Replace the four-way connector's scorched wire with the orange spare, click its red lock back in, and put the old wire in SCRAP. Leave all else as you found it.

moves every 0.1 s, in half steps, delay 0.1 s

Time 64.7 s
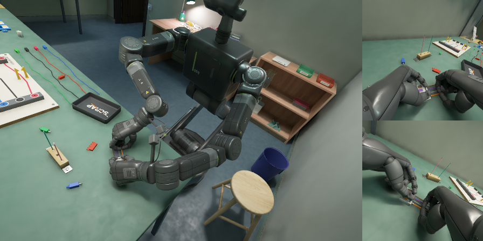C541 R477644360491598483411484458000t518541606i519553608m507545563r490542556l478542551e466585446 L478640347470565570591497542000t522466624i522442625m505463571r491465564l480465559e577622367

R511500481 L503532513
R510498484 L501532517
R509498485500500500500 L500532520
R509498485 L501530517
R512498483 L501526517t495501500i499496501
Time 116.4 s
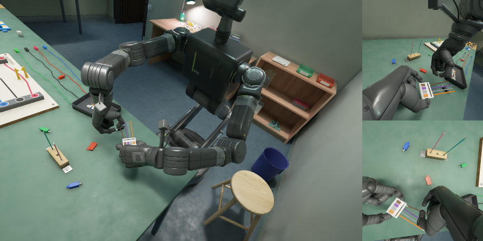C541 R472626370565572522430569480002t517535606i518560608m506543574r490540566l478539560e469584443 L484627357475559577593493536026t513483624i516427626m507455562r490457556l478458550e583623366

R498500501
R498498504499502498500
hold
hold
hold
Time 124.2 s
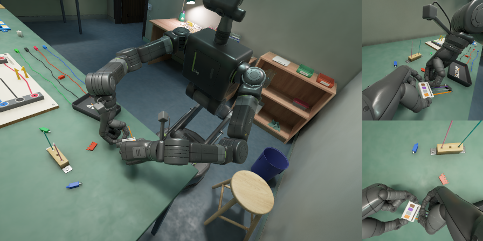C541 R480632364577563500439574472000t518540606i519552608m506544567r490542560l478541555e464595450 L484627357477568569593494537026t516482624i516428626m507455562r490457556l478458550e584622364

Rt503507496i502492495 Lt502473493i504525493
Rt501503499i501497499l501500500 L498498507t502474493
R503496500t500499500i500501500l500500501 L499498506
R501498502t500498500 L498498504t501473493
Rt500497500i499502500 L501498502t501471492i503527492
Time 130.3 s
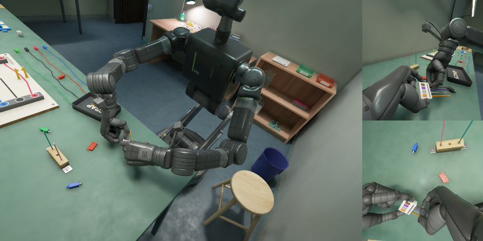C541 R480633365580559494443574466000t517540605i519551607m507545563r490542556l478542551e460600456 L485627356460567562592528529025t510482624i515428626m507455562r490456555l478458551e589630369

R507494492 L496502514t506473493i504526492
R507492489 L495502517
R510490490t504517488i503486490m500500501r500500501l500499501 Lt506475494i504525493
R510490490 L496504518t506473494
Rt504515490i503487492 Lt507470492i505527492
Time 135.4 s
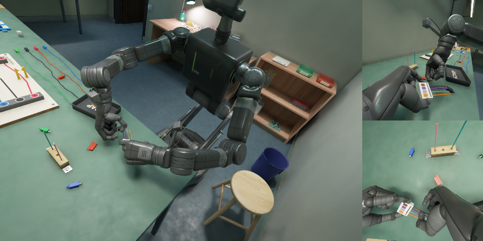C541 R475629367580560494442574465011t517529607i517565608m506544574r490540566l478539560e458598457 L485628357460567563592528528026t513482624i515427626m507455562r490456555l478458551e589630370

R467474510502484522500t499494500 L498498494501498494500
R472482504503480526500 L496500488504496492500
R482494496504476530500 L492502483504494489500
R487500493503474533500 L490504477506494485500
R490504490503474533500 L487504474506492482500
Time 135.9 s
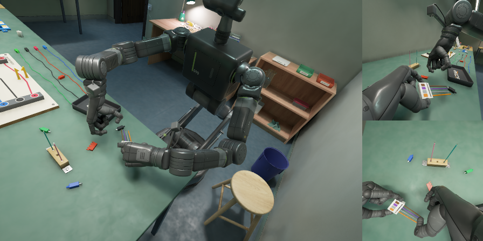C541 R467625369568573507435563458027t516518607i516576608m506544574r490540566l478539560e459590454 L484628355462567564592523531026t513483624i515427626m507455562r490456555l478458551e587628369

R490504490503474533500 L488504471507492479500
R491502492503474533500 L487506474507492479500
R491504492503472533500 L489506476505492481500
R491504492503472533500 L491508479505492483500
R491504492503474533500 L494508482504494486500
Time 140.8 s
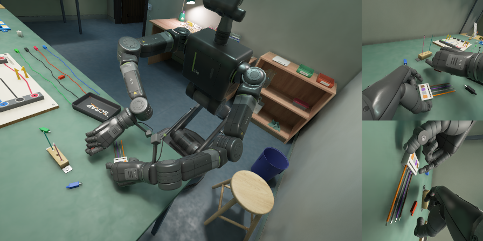C541 R451638360425564514481500402027t516518607i516576608m506544574r490540566l478539560e464585448 L480639344472570566592499540038t515490624i515417626m507457574r490460566l478461560e579621366

L508468481505502496500
L510472477506504498500
L508476478506504498500
L506482485503504498500
L505490493
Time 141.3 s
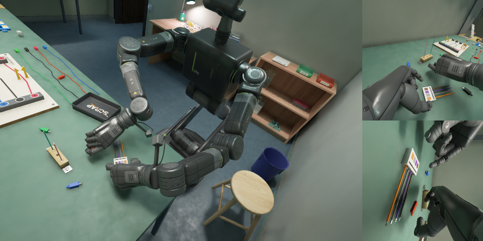C541 R451638360425564514481500402027t516518607i516576608m506544574r490540566l478539560e464585448 L482632339475567570593496538038t515490624i515417626m507457574r490460566l478461560e576615363

hold
L501496502500500500500
hold
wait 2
R498502501
R496506501
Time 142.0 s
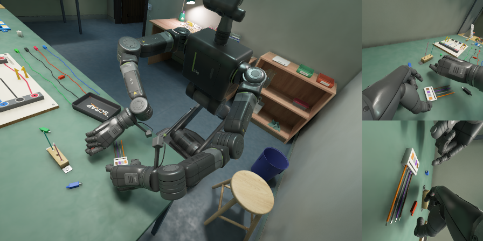C541 R451638360425564514481500402027t516518607i516576608m506544574r490540566l478539560e464585448 L483631338476567570593495537038t515490624i515417626m507457574r490460566l478461560e575613363

R496514501502502499500
R496518501502504499500
R498520501
R500516503
R501512502
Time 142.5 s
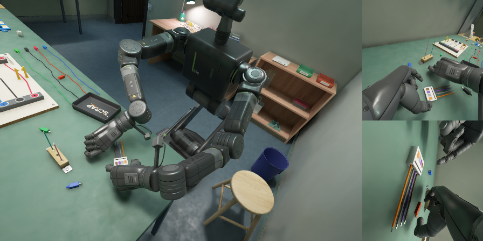C541 R450642359425564516479501402027t516518607i516576608m506544574r490540566l478539560e465587447 L483631338476567570593495537038t515490624i515417626m507457574r490460566l478461560e575613363

R501506502
R501502502
hold
R500498503
hold
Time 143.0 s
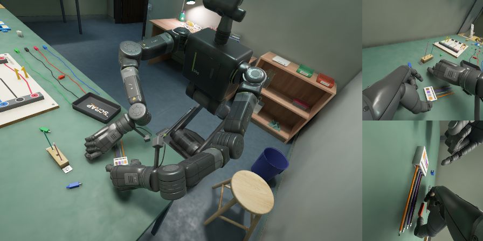C541 R450644359425564516480501402027t516518607i516576608m506544574r490540566l478539560e465589447 L483631338476567570593495537038t515490624i515417626m507457574r490460566l478461560e575613363

hold
R500498503t501506500i501494500
Rt502512500i502489500
R500500503i502488500
Rt501506500i501492500
Rt500499498i500496497m500500499r500500499l501500499
Rt500505496i501491494m500500497r500500497l501500497
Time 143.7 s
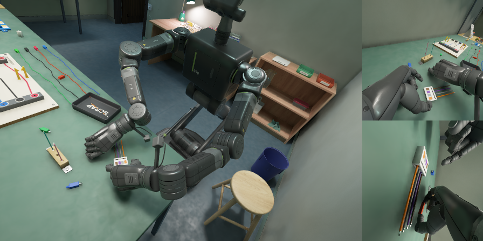C541 R450644359425564516480501402017t517524608i517569609m506544574r490540566l478539560e465589447 L483631338476567570593495537038t515490624i515417626m507457574r490460566l478461560e575613363

Rt501510495i502488493
Ri502490495m500500497r500500497l501500497
Rt502513495i503486495m500500497r500500497l501501497
R500496503i502486495m500500497r500500497
R500492503m500500497r500500497l500500498
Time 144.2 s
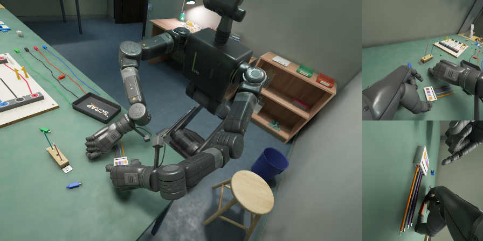C541 R450644359425564516480501402017t517524607i518568607m506544569r490540561l479539555e465589447 L483631338476567570593495537038t515490624i515417626m507457574r490460566l478461560e575613363

R500488503i502486494m500500497r500500497l500500498
R500478503
R501472502t500513495m500500497r500501498l500501498
R500474503
R500482503
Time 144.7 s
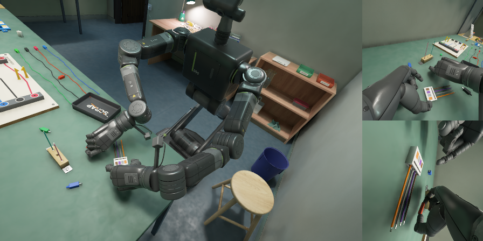C541 R450641359425565516480501402017t518524607i518568608m506544565r490540558l479540552e465587447 L483631338476567570593495537038t515490624i515417626m507457574r490460566l478461560e575613363

R500488503m500501498r499501499l500501499
hold
R500496503
Rr500502499l500501500
R500498503
R500494503497502500500
R501488502493504495500
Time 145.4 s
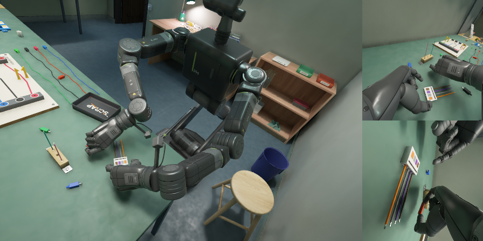C541 R450639359425564516479501402018t518524607i518568608m506545562r490543556l478542551e464586447 L483631338476567570593495537038t515490624i515417626m507457574r490460566l478461560e575613363

R504482502489508489500e497492502
R507478499485512481500e495492504
R512480499481514476500e495498504
R518488496476516473500e495506504
R520492497475518471500
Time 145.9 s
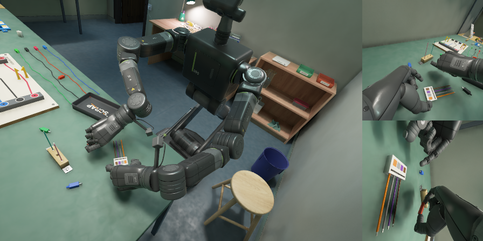C541 R452636358436576514471493405018t518524607i518568608m506545562r490543556l478542551e463585448 L483631338476567570593495537038t515490624i515417626m507457574r490460566l478461560e575613363

R522492495475518471500
R519492495476518473500
R519492495476518473500
R520494497476518473500
R520494497475518471500
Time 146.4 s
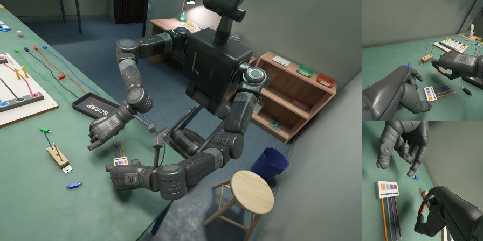C541 R458635356460591503452482414018t518524607i518568608m506545562r490543556l478542551e462589450 L483631338476567570593495537038t515490624i515417626m507457574r490460566l478461560e575613363

R520494497475518471500
R520494497475516471500
R520494497476516473500e496514508
R522496498476518473500e496514508
R523494497475518471500
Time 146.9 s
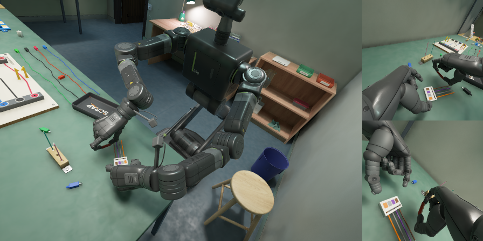C541 R464634354480597490437479426018t518524607i518568608m506545562r490543556l478542551e461592452 L483631338476567570593495537038t515490624i515417626m507457574r490460566l478461560e575613363

R520496497475518471500
R520496497476516473500
R522496498476518473500
R522496498475518471500
R522496498476518470500
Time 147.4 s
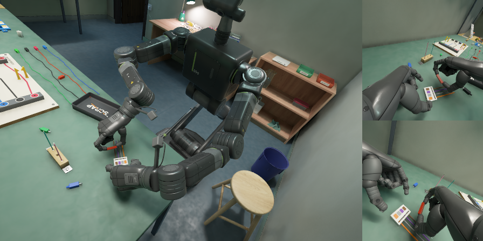C541 R470634352500596471421482441018t518524607i518568608m506545562r490543556l478542551e460598455 L483631338476567570593495537038t515490624i515417626m507457574r490460566l478461560e575613363

R520498497476516473500
R523498497476518473500e505528509
R523500497476518473500e505528509
R520502497476516473500
R518510496480514478500
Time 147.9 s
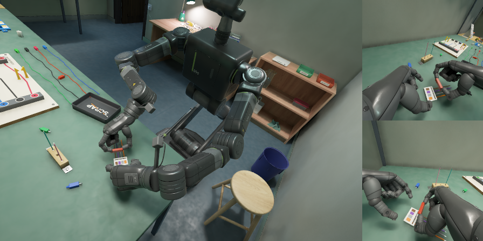C541 R476634350516586451410492456018t518524607i518568608m506545562r490543556l478542551e461605458 L483631338476567570593495537038t515490624i515417626m507457574r490460566l478461560e575613363

R512516496482512481500
R510516497488508484500
R506514498491506489500
R504506499
hold
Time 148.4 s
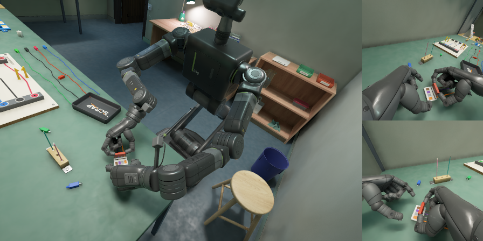C541 R479637348523577440407500464018t518524607i518568608m506545562r490543556l478542551e463613460 L483631338476567570593495537038t515490624i515417626m507457574r490460566l478461560e575613363

hold
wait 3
R500500503497500500500t499513495
R500504503496498498500
R500510503495496497500
R500512503493496498500
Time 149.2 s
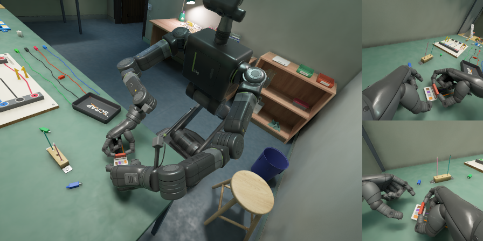C541 R479638348524575439407500464018t516524607i518568608m506545562r490543556l478542551e463614460 L483631338476567570593495537038t515490624i515417626m507457574r490460566l478461560e575613363

R500514503
R500510503497498500500
R500508503
hold
R500502503
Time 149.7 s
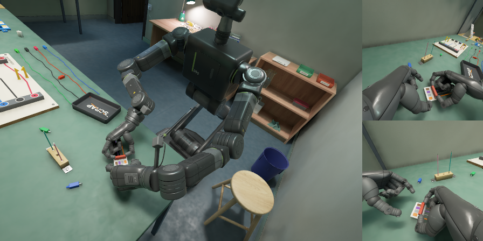C541 R479641348526574437408500462018t516524607i518568608m506545562r490543556l478542551e463617462 L483631338476567570593495537038t515490624i515417626m507457574r490460566l478461560e575613363

hold
hold
hold
R500500503t501515493i503483492
R500502503t502520491i504479489
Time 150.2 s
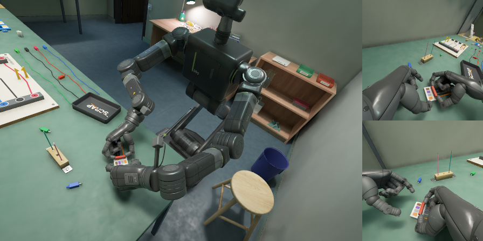C541 R479641348526574437408500462018t516524607i518568608m506545562r490543556l478542551e463617462 L483631338476567570593495537038t515490624i515417626m507457574r490460566l478461560e575613363

R500506503t502521490
R500510503t502522490i504478488
R500514503
R501518502e502502499 L500498503
R500518500
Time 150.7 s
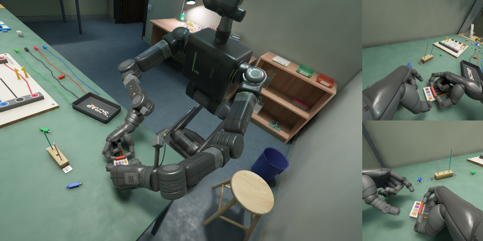C541 R479643348526573437408500462017t519524607i521568608m506545562r490543556l478542551e463618463 L483631338476567570593495537038t515490624i515417626m507457574r490460566l478461560e575613363

R498518501
hold
hold
R500510500t499511497i499487495
R500502500t499500500i500499500
R501500502t500499500i500501500
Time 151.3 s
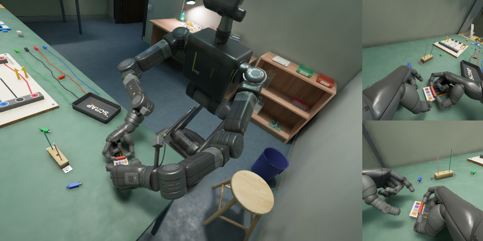C541 R479643348526573437408500462017t519524606i520568608m506545562r490543556l478542551e463617463 L483631338476567570593495537038t515490624i515417626m507457574r490460566l478461560e575613363

R500500503t500498500i501502500
Rt499497500i500502500
Rt499497500i500503500
Rt498493501i499508500m500499504r500498503l501498502
Rt497493501i497509500m500499506r500497504l500499503
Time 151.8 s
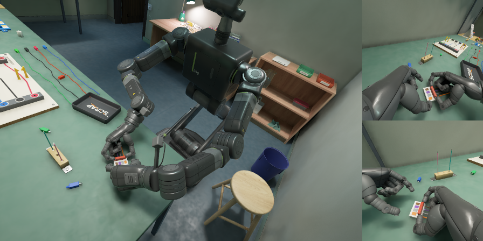C541 R479643348526574437408500462022t519520606i521571608m506545563r490543556l478542551e463617462 L483631338476567570593495537038t515490624i515417626m507457574r490460566l478461560e575613363

Rt496493501i495507499m500500507r500498506l501498506
Rt495495500i496501499m500500506l500500504
R501492502t499501499i499498499m500500505l500500502
R501486502t501503499i500498500m500500504r500500502l500500503
R501476502t501503499r500500502
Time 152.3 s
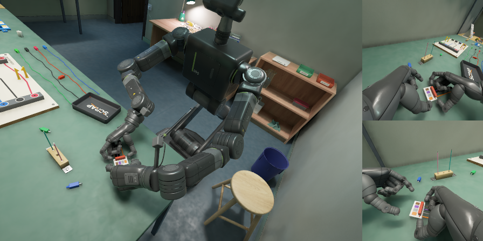C541 R479642348525574437408500462031t515515607i516577607m506544572r490540563l478540557e463617463 L483631338476567570593495537038t515490624i515417626m507457574r490460566l478461560e575613363

R501468502502502499500i500499500m500500501r500500502
R500464500503502500500r500500502
R502464499504504502500l501499501
R503474500505504503500
R503482500
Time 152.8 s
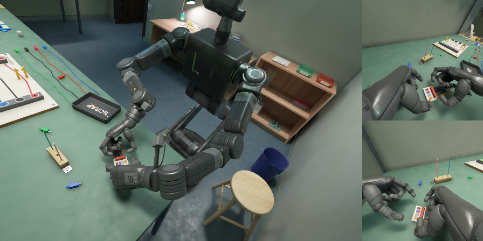C541 R479636348524575438407500464028t516517607i516576607m506544574r490540566l479539560e463614460 L483631338476567570593495537038t515490624i515417626m507457574r490460566l478461560e575613363

R501490502503502500500
hold
hold
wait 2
Lt499490500i502505500m499501497r500500497l501500498
Lt498490500i502503501
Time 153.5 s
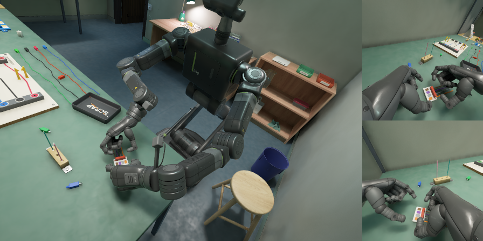C541 R479634348523576440406500465028t516517607i516576607m506544574r490540566l479539560e463613459 L483631338476567570593495537037t515489624i515417626m507457574r490460566l478461560e575613363

Lt498491500i502502501l500500498
Lt500492500i502502501m499500497r500501498l500500498
Lt501492500i502504500
Lt501492500i502505500m500500497r500501498
Lt501493500i502505500m500501498r500501498l501501499
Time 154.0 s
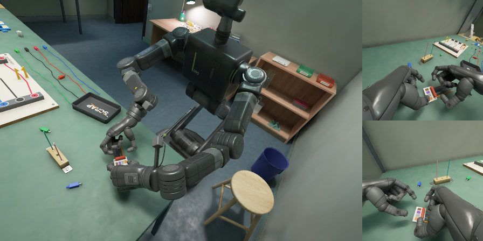C541 R479634348523576440406500465028t516517607i516576607m506544574r490540566l479539560e463613459 L483631338476567570593495537019t514474624i518422627m505457569r490461562l478461556e575613363

Lt501493499i502504500m500501498l501501499
Lt501494500i502504500m500501498r500501498l501501499
Li502504500m500501498l500500499
Li501504500m500501498
Li500504500m500501498
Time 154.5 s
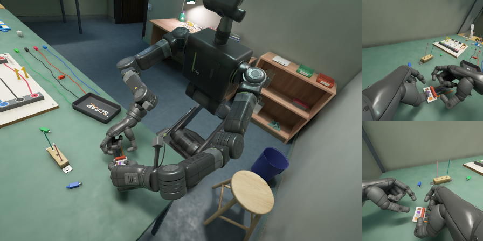C541 R479634348523576440406500465028t516517607i516576607m506544574r490540566l479539560e463613459 L483631338476567570593495537006t515466624i522429627m505459566r490462559l479462555e575613363

Li500504500m500501498
Lt500501500i500504499m500501502r500501502l501500502
Li500505499
Li500504499
Li500503500m500501501r500501501l501501501
